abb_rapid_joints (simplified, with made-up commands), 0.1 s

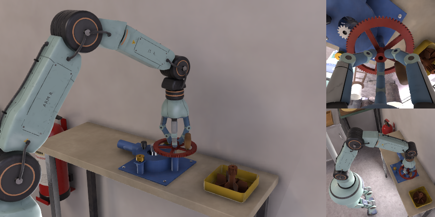R joints 17 21 91 0 62 74, 486 -153 114, -1 -3 -100, -1 -100 3, 19, tips 0 -17 146, 14 9 146, -16 9 147. Torso joints 296. Base. Camera -453 -739 606, 78 53 -32, 56 -83 0
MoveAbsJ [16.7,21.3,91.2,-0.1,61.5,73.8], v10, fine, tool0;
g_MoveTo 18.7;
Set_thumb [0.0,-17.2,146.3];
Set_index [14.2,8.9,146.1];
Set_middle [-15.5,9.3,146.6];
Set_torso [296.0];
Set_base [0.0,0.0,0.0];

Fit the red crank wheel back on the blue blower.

MoveAbsJ [16.7,21.4,91.6,-0.1,60.9,73.8], v20, fine, tool0;
g_MoveTo 4.3;
Set_thumb [0.0,1.3,137.4];
Set_index [-7.6,-3.2,132.2];
Set_middle [7.5,-5.7,131.6];
Set_base [-0.1,-0.2,0.0];
